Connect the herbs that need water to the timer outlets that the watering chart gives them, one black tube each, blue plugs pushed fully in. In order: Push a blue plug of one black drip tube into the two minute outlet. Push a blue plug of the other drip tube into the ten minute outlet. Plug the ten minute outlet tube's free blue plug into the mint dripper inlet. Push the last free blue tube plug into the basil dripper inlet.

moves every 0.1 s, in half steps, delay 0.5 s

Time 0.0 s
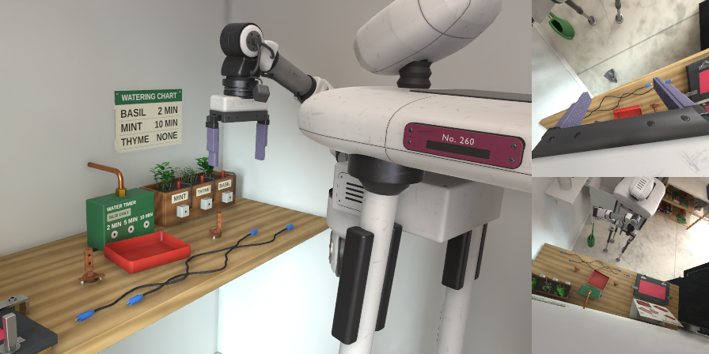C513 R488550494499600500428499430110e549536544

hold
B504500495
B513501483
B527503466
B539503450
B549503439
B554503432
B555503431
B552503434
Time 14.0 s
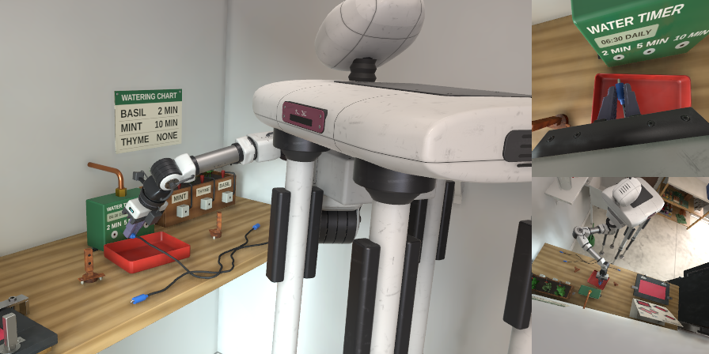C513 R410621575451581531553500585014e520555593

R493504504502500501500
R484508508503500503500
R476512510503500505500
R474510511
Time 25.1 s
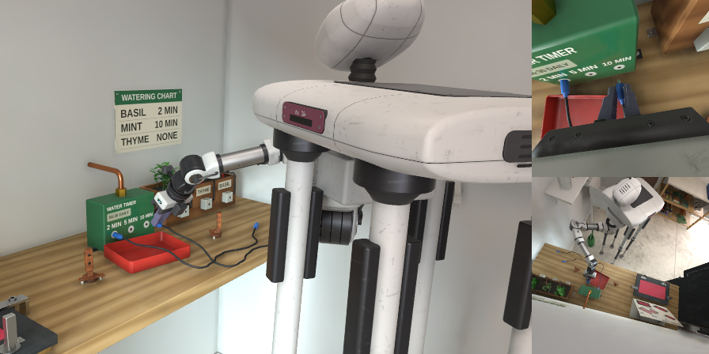C513 R423622602449579534556500583014e541557596

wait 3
R487506507502500501500
R477514514503498503500
R475514517503498503500
R481508513
R484502510501498502500
R486500508
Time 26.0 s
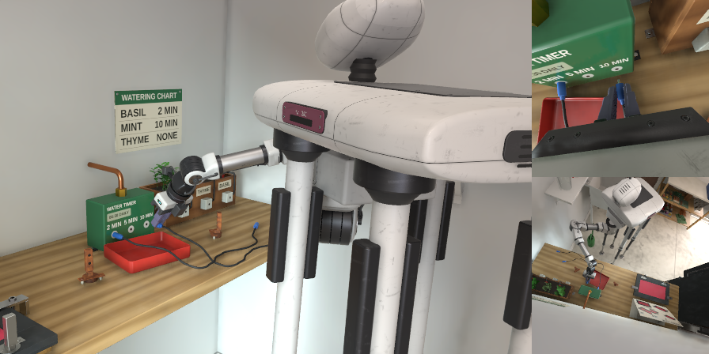C513 R423622603449579535556500583014e541558596

R486500510e489496499
R484500510
R484500510
R484500510
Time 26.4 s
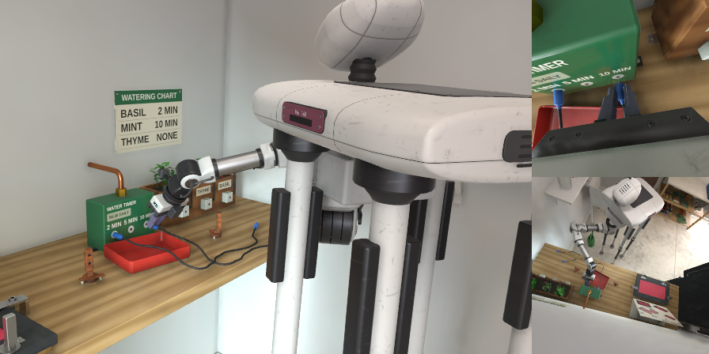C513 R419624606448577536556499583014e538560597

R486500510
R491500506
R497500503
R502500499
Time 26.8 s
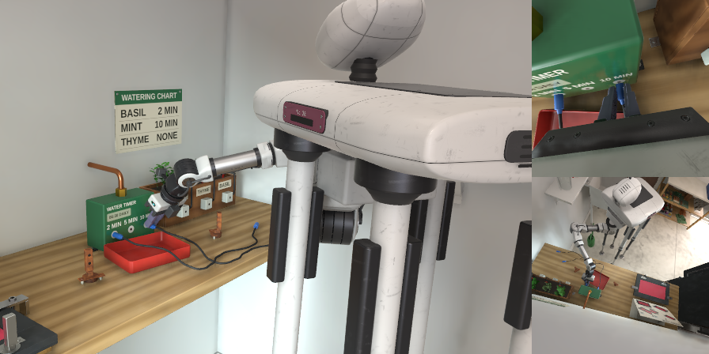C513 R417624607448578535555500583014e536560597

R503500497
hold
hold
R501500498500500500519
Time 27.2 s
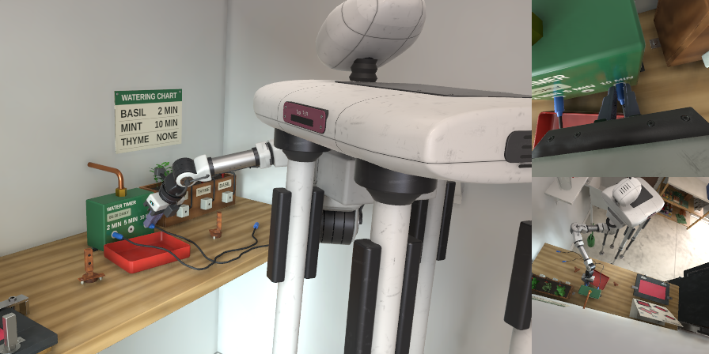C513 R416624607448578534555500583014e535560597

hold
hold
hold
hold
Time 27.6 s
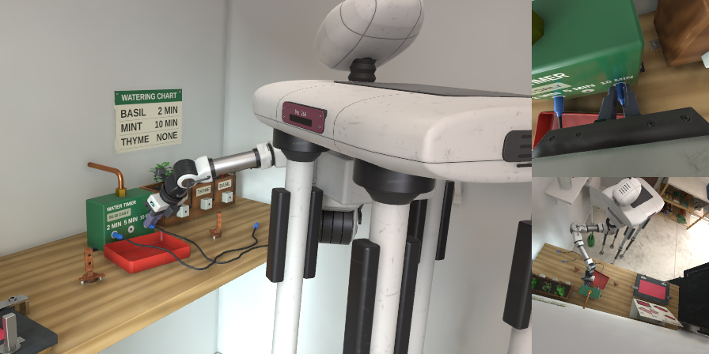C513 R416624607447577536555500583014e536560597

R502500499
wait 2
R507486496500500500512
R516468490499502498500
R529448486497506495500
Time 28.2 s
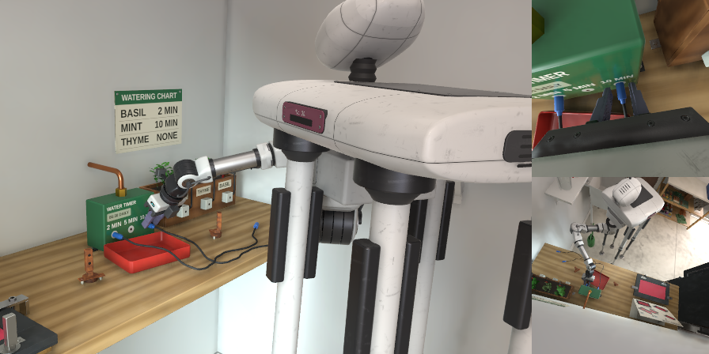C513 R417624607447577535555500583033e536560597

R539440484493512489500e520468491
R548440487488520485500e517480494
R554446494484526479500e509482494
R559452503482528478500e508494498
R565460510480528480500e512498499
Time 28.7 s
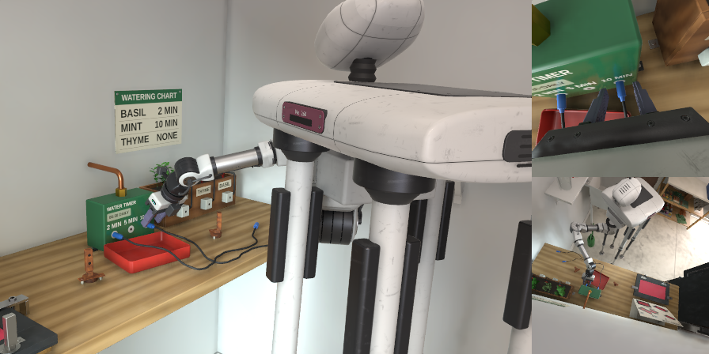C513 R418622606447577536556500583045e537558596

R569472517478530481500e518498499
R571480525478530481500
R570488531478528481500
R569494536477528483500
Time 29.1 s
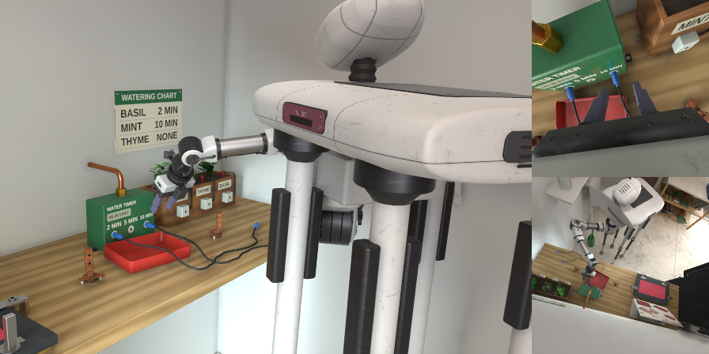C513 R427610604459584535565500576045e541553595

R565500537476528486500
R565504537476530486500
R565508537476530488500
R565510535476528488500
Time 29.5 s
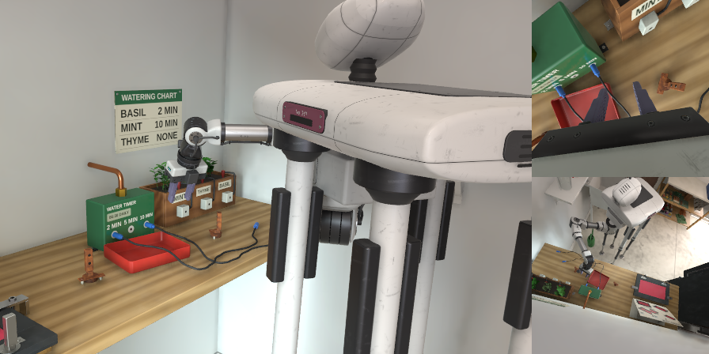C513 R441603607478593529579500561045e545552594

R557518529479522491500
R547524521482518494500
R528520513
hold
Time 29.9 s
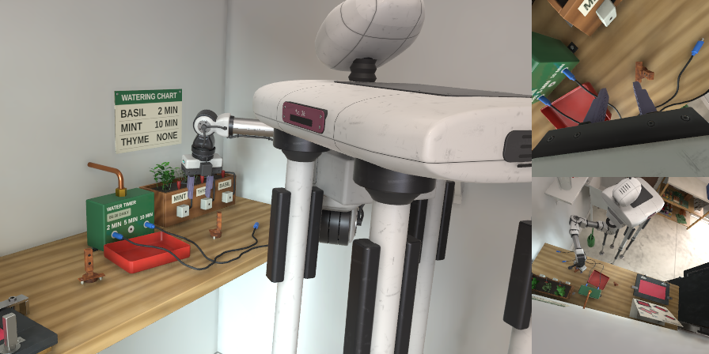C513 R455603614492598516590500544045e549552594

hold
hold
hold
R500516500
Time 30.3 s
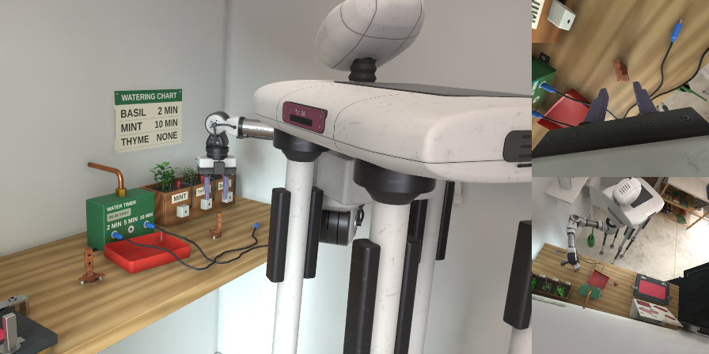C513 R466606620500600501596500528045e554555594

R500534500499502498500
R502556501
R502564501500502500500
R502560501
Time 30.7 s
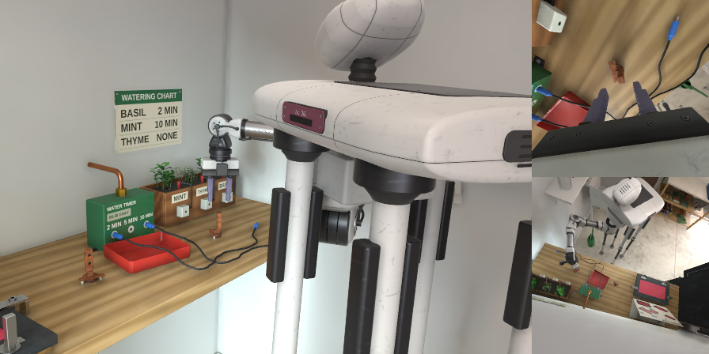C513 R468607620500600500596500527045e554556594

R501546502
R500526500
hold
R500500500
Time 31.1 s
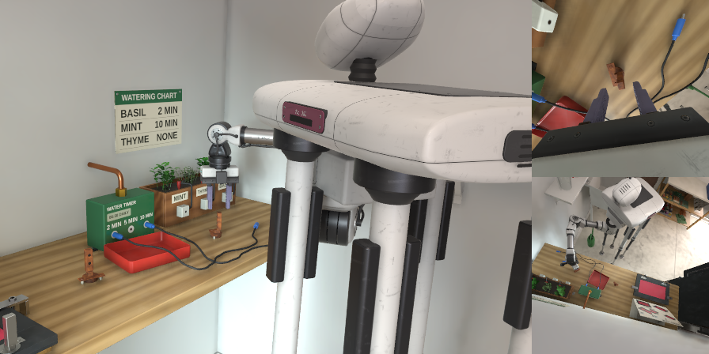C513 R468615621501600500597499526045e554558595

R500500500500500500460
R500500500500500500460
R500500500500500500460
hold
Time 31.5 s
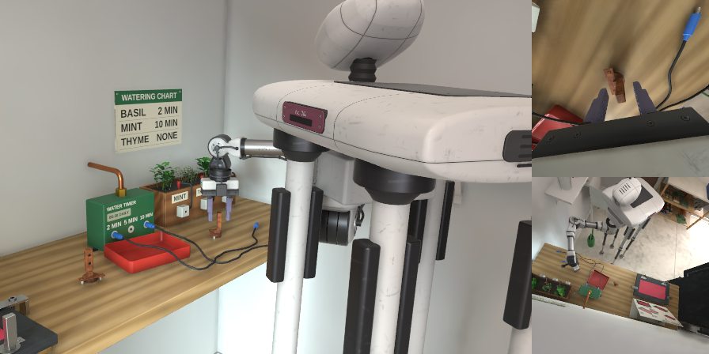C513 R468623621500600500597500526045e555563596

R500500500500500500465
hold
hold
hold
hold
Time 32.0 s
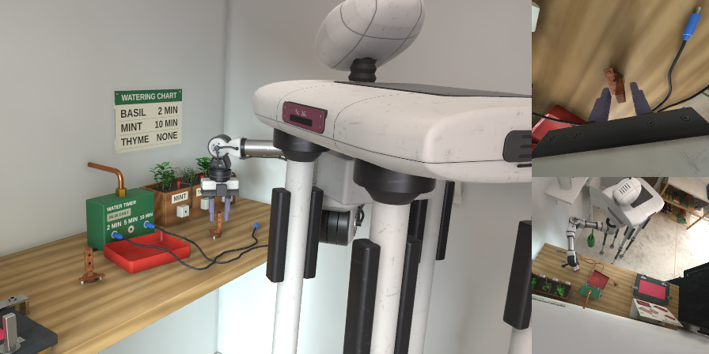C513 R468623621500600500597500526028e555563596

hold
R495486495
R487474489
R469478477
R458494465
R463514470
R479524485
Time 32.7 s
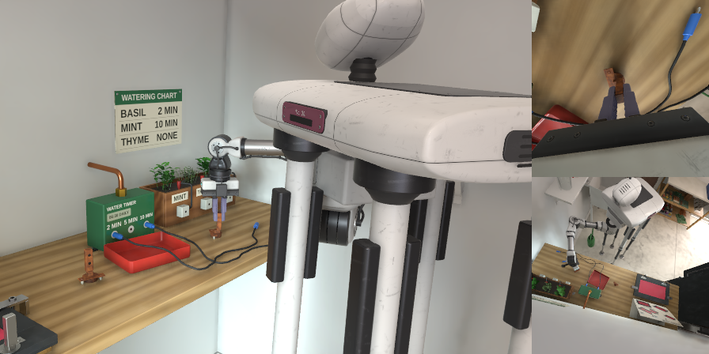C513 R468623621500600500597500526013e555563596

R495520495
hold
hold
hold
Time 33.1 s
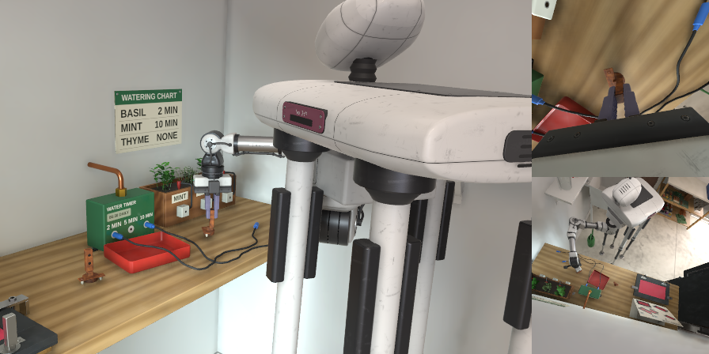C513 R462620616500600500597500526013e551561596

R501502502500500500532
hold
hold
hold
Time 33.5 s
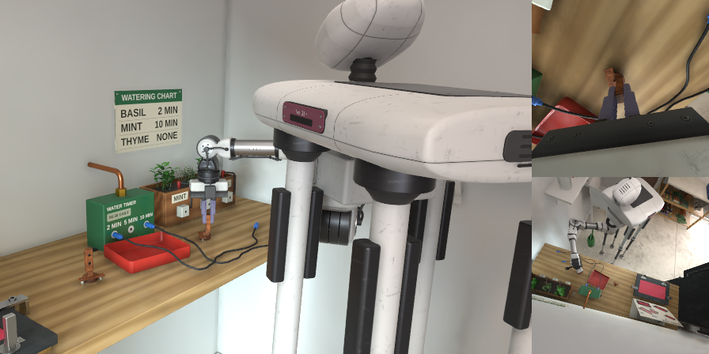C513 R460623614500600500597500526013e549562597

R500500500
hold
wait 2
R500478500
R501452502
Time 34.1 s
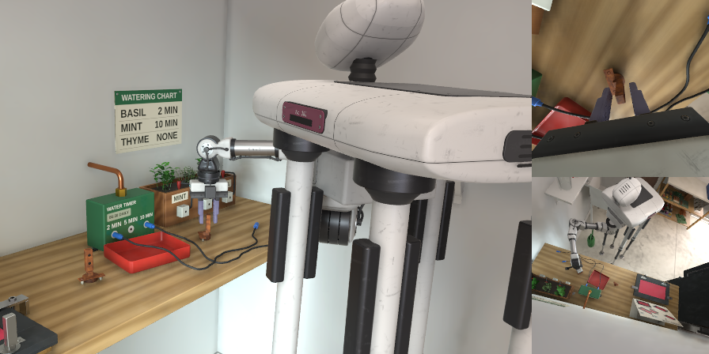C513 R460624615500600500597500526039e549562597

R510424508507506502500
R525416518513514503512e529458484
R557436537522520505500
R584468553524524504500
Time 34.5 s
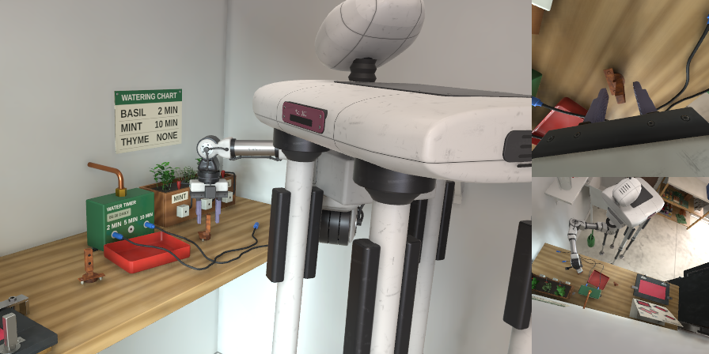C513 R460623615500600500597500526045e549562597

R601496561526526504500
R603506562525526502500e588494471
R605512562527526499500e583520476
R605512562527526499500e578524475
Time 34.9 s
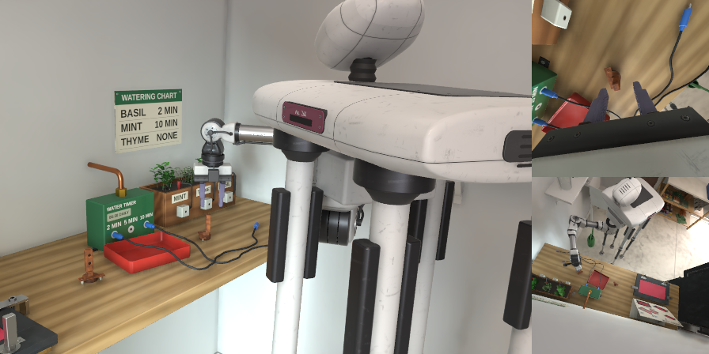C513 R463608617499600506598500520045e552555595

R605510563527526499500e569514472
R605510563528526497500
R607510561528526495500
R606512559527526493500
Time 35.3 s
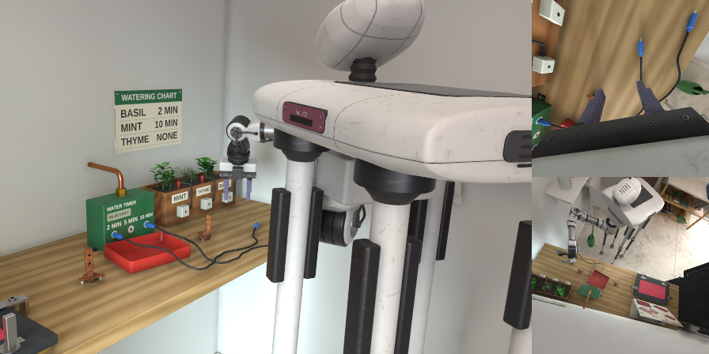C513 R484607629500597525600500502057e569551589

R600522557525526493500
R587536550523522494500
R563548535517518494500
R539550521513512495500
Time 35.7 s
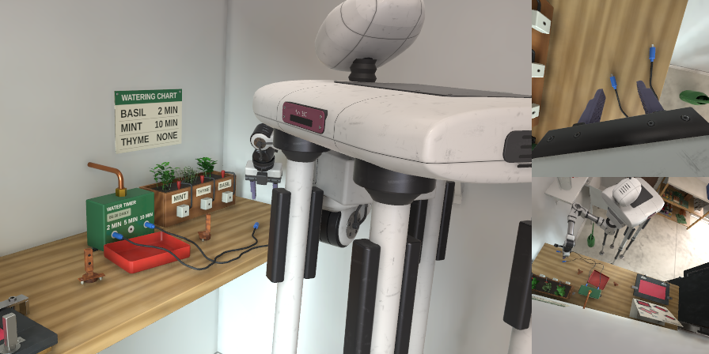C513 R505609642507590542599500483057e584555583

R515532509
R504514501
hold
R500500500
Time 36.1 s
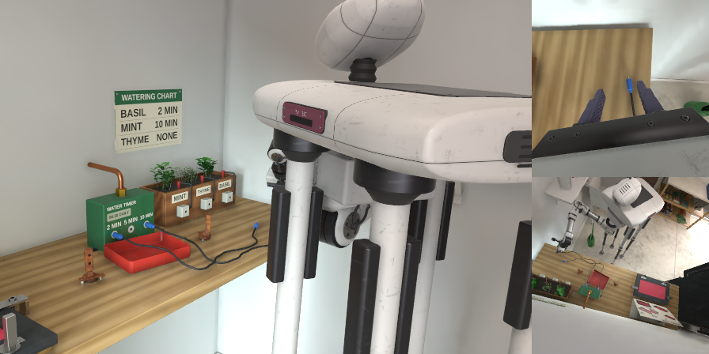C513 R525615653519582555594500467057e592555578

R498502501500500500474
R500514500
R501528502500502500500
R502544501
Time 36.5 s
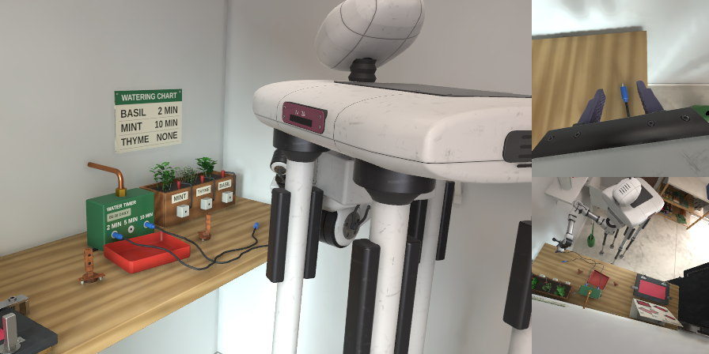C513 R528620654522579557593500464057e593558578

R502554501
R504552501
R502540501
R501522502
hold
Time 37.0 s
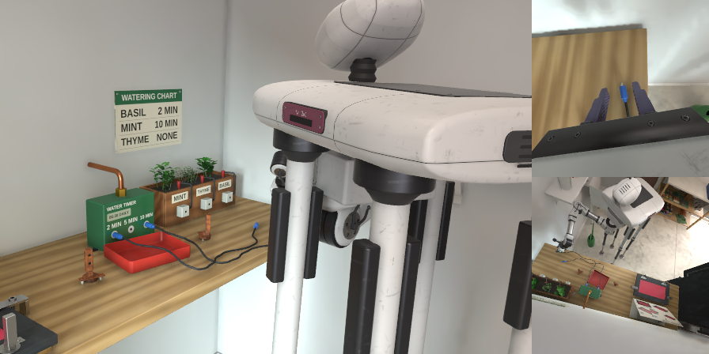C513 R528623654523579557593500463034e593560579

R500500500
R500498500500500500470
hold
R500500500
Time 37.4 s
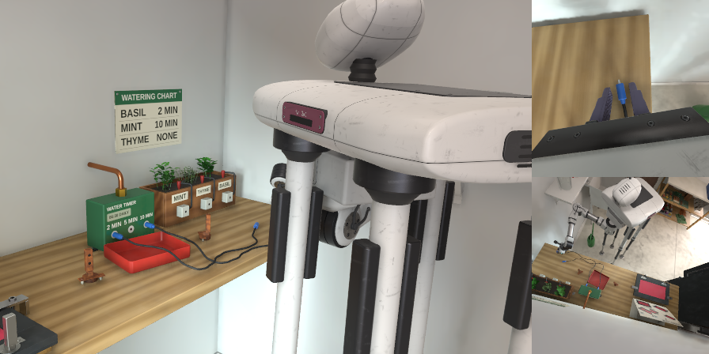C513 R529633655523579557593500463031e593565580

hold
hold
hold
hold
hold
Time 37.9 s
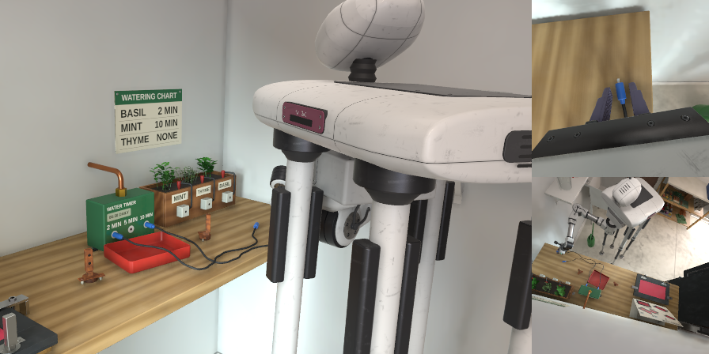C513 R529634655523579557593500463031e593565580

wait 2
R496482499500498500500
R487462497500494500500
R469446492500482500500
R453444487500470500500
R436450484500462500500
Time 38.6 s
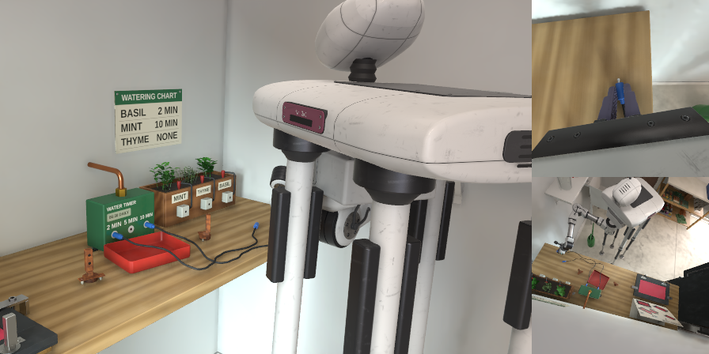C513 R529634655523579557593500463014e593565580

R425462480500460500500
R416474479499458502500
R415482477499458502500
R415490477500458500500
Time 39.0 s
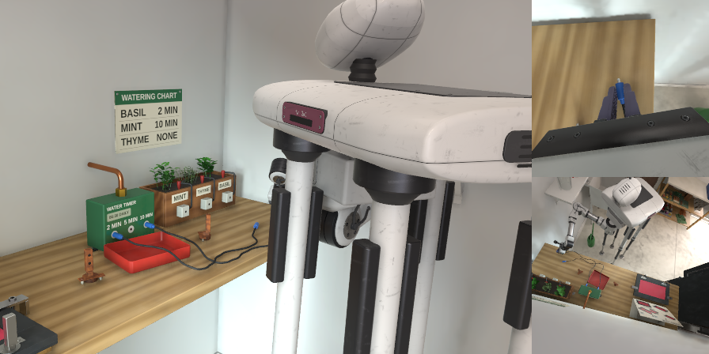C513 R525626654518579559596500471014e593562580

R413494475500458500500e479496514
R413498475500458500500e475500517
R415498475498458501500
R414500473498460501500
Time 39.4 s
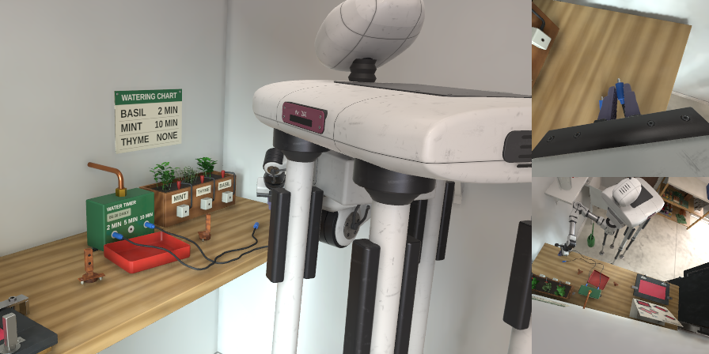C513 R509619650501579561600500499014e592559579

R412500473499460502500
R413502475500458500500
R415504477500458500500
R414504479500458500500
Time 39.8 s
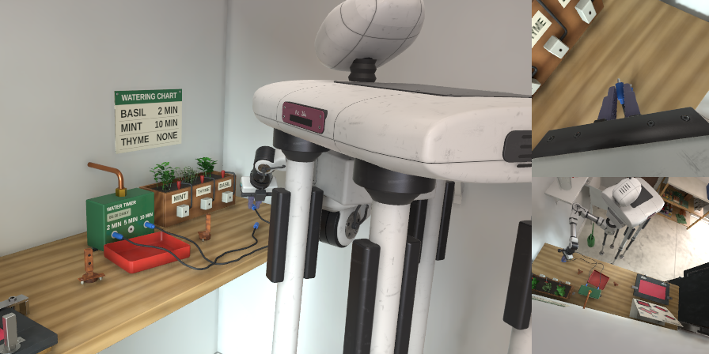C513 R492618645484579559596499528014e587558582

R412506481498458501500
R414510487498460501500
R418514495500462500500
R429518506501470502500
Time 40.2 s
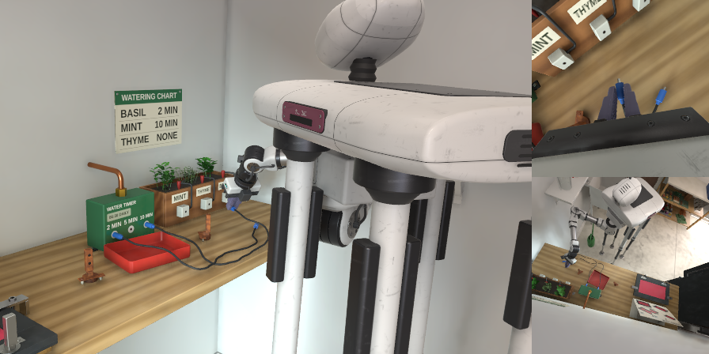C513 R474618640468580551584499554014e581561587

R446518514501482502500
R470512512500492500500
hold
hold
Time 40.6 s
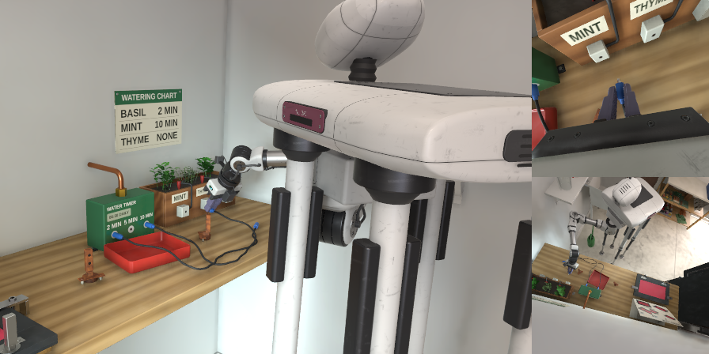C513 R456620637455580539565500576014e572565592

hold
hold
hold
hold
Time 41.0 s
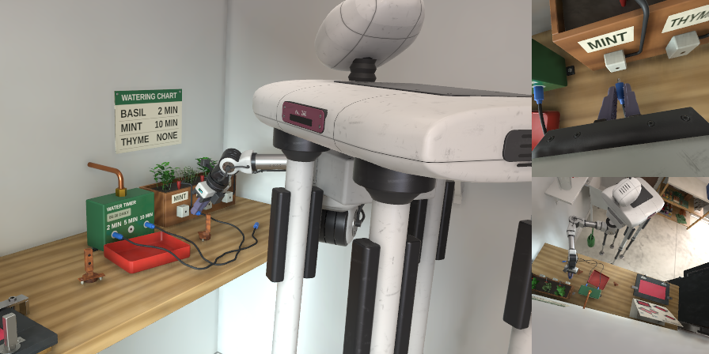C513 R447623639450580533555500583014e564570596

R490506509501500504500
R481510515503500505500
R477510516
R481506513502498501500
R484502510
R486502510
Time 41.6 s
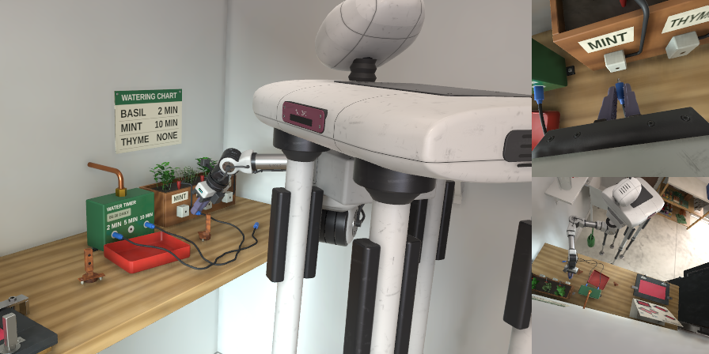C513 R447623639450580534556500583014e564570596

R486500508
R486500510
R484500510
R484500510
